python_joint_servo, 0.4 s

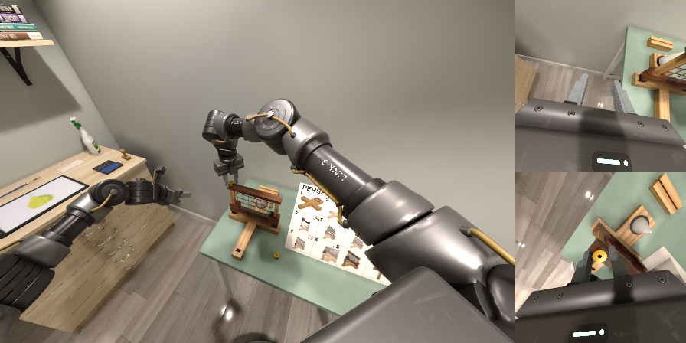R joints 101 -2 -131 46 -66 35 -47, 676 -142 1019, 0 -1 -100, 15 -99 1, 31. L joints 65 19 -63 67 -48 -19 -112, 732 62 979, 51 -51 -70, -71 -71 0, 43. Torso joints 815. Base. Head -23 39. Camera 129 -33 1522, 71 -30 -63, -39 -92 0
right.servo_j([1.757, -0.027, -2.288, 0.802, -1.148, 0.620, -0.828])
right.gripper.move(0.031)
left.servo_j([1.132, 0.332, -1.097, 1.173, -0.838, -0.334, -1.952])
left.gripper.move(0.043)
torso.move(0.815)
base.move(0.000, 0.000, 0.000)
head.move(-0.398, 0.683)

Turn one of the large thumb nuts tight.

right.servo_j([1.771, -0.025, -2.317, 0.831, -1.111, 0.636, -1.690])
left.servo_j([1.133, 0.332, -1.096, 1.175, -0.840, -0.335, -1.950])
base.move(0.000, 0.000, 0.001)
